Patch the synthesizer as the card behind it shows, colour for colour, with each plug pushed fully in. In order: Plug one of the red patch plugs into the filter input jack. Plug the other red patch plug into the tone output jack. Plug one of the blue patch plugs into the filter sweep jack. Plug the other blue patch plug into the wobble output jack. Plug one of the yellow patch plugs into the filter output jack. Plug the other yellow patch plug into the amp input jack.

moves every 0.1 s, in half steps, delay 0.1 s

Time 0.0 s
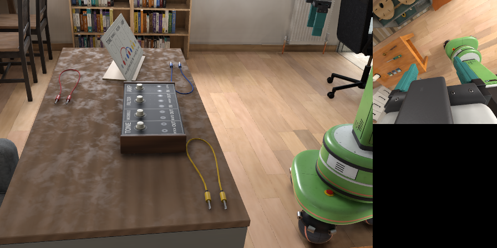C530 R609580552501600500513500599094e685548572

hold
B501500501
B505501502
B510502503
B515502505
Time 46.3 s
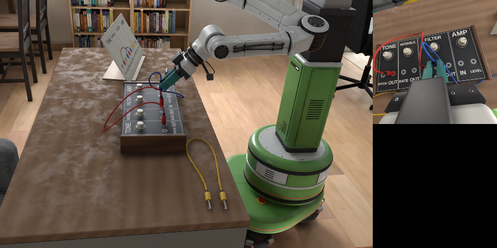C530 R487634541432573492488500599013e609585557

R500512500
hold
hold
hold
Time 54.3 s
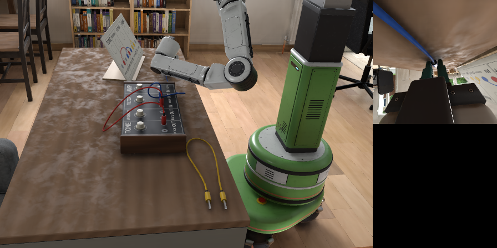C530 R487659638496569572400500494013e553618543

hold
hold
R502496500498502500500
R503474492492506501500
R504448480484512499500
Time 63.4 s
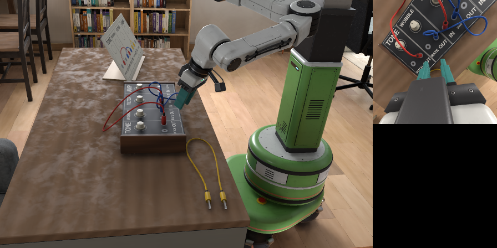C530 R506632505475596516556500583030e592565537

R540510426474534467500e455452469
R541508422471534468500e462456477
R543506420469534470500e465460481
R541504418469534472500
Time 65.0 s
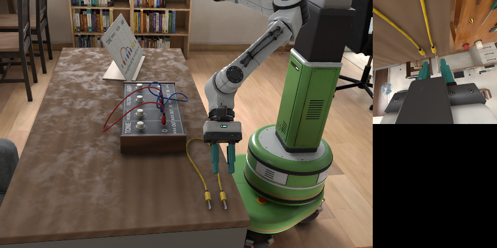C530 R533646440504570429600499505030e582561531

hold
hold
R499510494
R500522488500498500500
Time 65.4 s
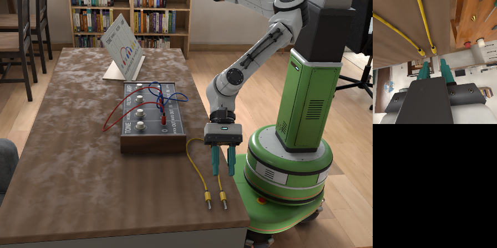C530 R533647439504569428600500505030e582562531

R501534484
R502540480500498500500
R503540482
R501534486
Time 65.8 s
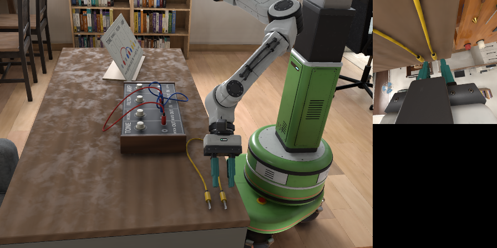C530 R534655435505569428600500506030e577568529

R502524490
R501516494
R501508496500500502500
hold
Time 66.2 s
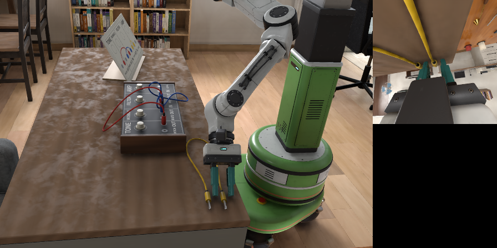C530 R534658434505569428600500507030e576571529

hold
R500504498500500500470
hold
hold
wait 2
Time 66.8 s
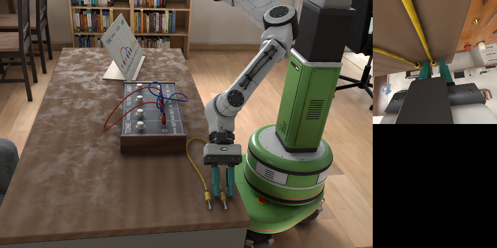C530 R534658434505569428600500507017e576571529

hold
R496500501502500500500
R494478509508494501500
R494452521516486503500
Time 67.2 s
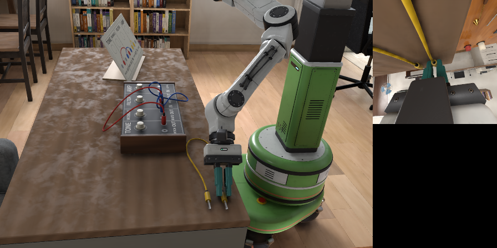C530 R534658434506570429600500507013e576570528

R492436541526476505500
R485440562535466506500e495446495
R478450575537462509500e489454494
R472460584536460513500
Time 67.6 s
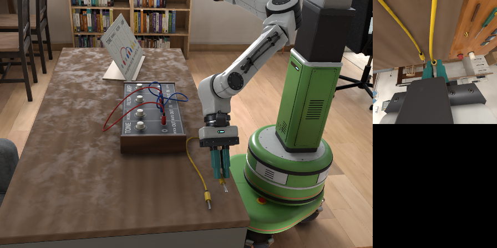C530 R531646444515583446596500527013e575559528

R471468592536458515500
R472470599536458517500
R470476608533460518500e515484507
R469478614531460522500
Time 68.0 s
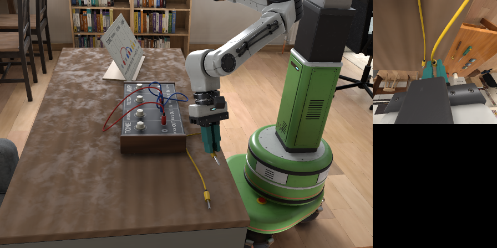C530 R525639464516595473584501554013e577555529

R468480618528458523500
R468482620528458525500e545508522
R466484622526460527500e546512525
R466486622524460527500e553518530
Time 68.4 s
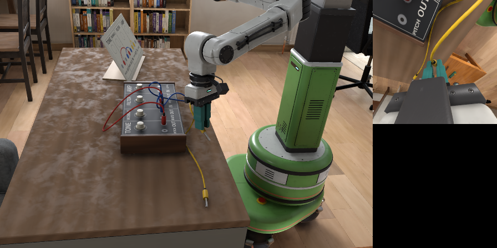C530 R518635489504600495564501577013e586556533

R466486622519460528500e559522535
R466488620517462530500e560530541
R464488618517462531500e559536545
R461486615514462533500e558538549
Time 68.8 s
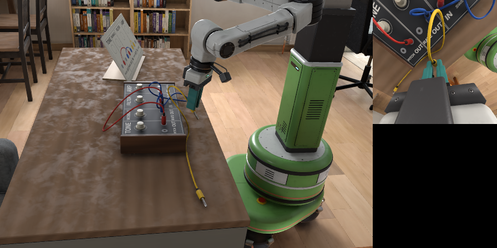C530 R511633514483598506540501592013e599561541

R457488614512462535500e552540550
R453490611510462536500
R447492602507462538500
R441494591503464539500
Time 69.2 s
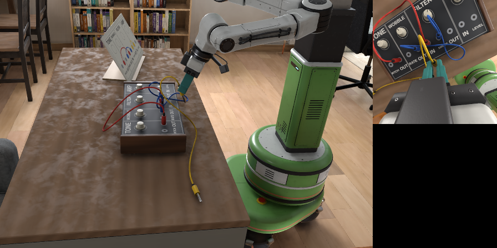C530 R502631538457590505513501599013e609572552

R441496568501470537500
R445500547500476533500
R453504524500482524500
R464504510499490518500
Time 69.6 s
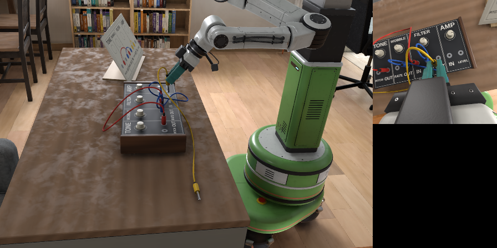C530 R490631551436576495491500600013e610587559

R481502503
R494500499500498502500
R500500500
hold
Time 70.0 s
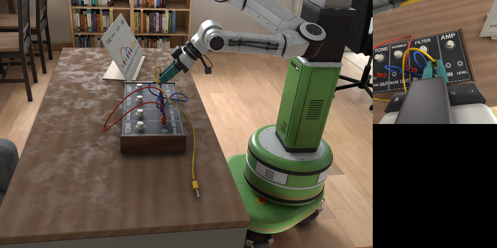C530 R486631551432573492488500599013e609591559

hold
R500508500
R500518498
R500524498
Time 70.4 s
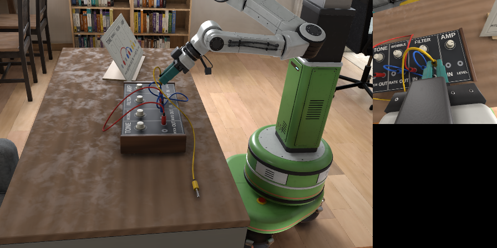C530 R486633551432573492488500599013e609592560

R500522500
R500512502
hold
hold
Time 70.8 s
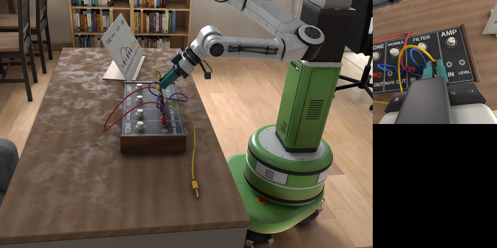C530 R486636551432573492488500599013e609593561

R500508500
R500518500
R500520500
R502520500
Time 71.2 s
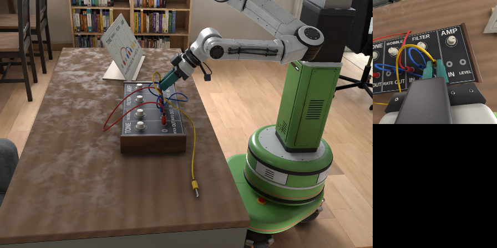C530 R486638551431572492488500599013e609594562

R502522500
R502520500
R500522500
R500526500
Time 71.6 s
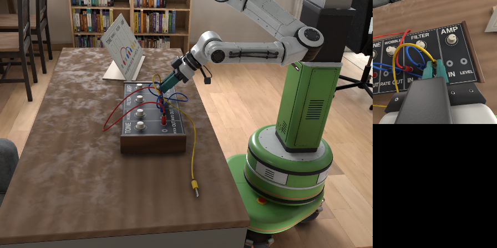C530 R486641551431572492488500599013e609596563

R500522500
R500520500
hold
hold
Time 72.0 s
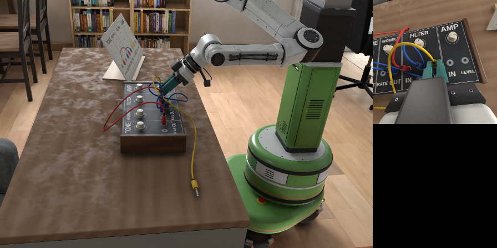C530 R486643551430571492488500599013e609596564

hold
R500506500
R500500500
R500498500
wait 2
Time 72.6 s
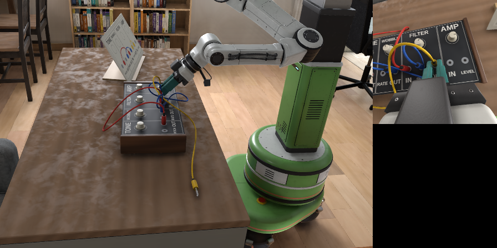C530 R486643551432573492488500599013e609596563

R500498500500500500517
hold
hold
hold
hold
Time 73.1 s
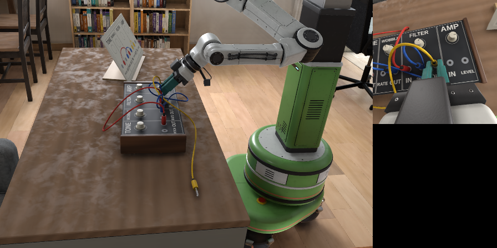C530 R486642551432573492488500599024e609596562

hold
hold
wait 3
R512476500501500496500
R524450500500502488500
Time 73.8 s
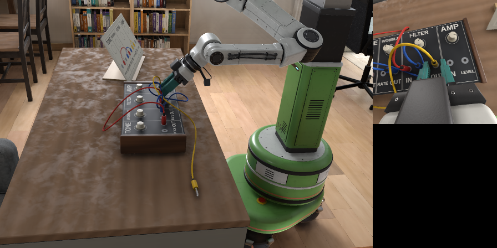C530 R486642551432573492488500599030e609594562

R538424493502510478500
R546416482504518468500
R545428467501526464500
R535452454499534461500
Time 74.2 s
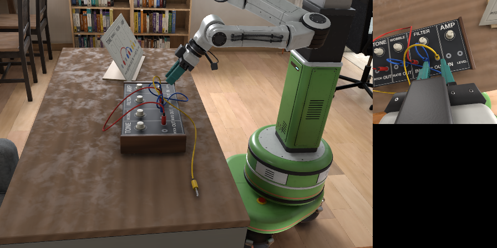C530 R495626549446584498497500600030e608571551

R525478440497538463500
R521494431494540464500
R520504422492542466500
R522510413490542466500
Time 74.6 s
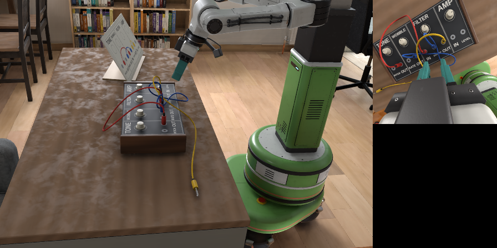C530 R501622535472596507525501597030e597558540

R521514406488542467500e438462458
R522516402483542469500e438466462
R523520396481542470500e445470470
R524522393479540472500e448476474
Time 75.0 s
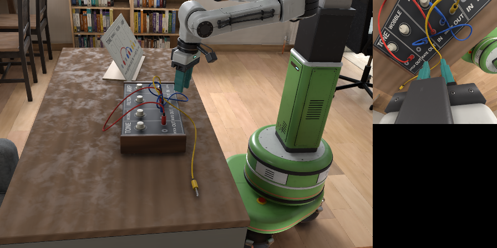C530 R505625515497600502554500584030e585551532

R522522388474540473500e447486476
R521522386472542475500e453490479
R521528386472542477500e459496482
R520530388471542479500e470498488
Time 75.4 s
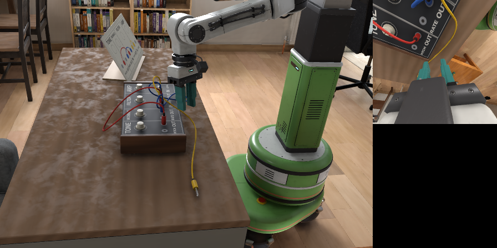C530 R509630491514598484577500564030e575549528

R518534389469542482500e474508489
R516538389466542486500e485516493
R514544391466544488500
R510550398465542490500
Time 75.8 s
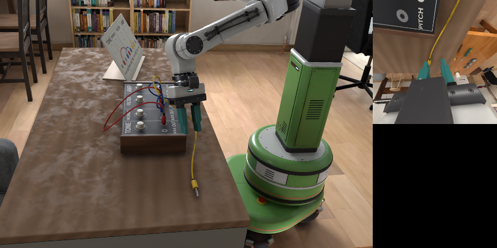C530 R513637467517589458593500537030e570552526

R506548420471534493500
R504538444478526496500
R503522470488514500500
hold
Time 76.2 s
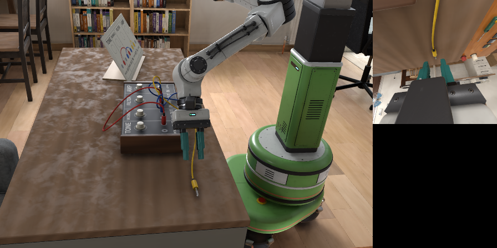C530 R514646452510579440599499515030e569558525

hold
hold
R501510494
R502522488
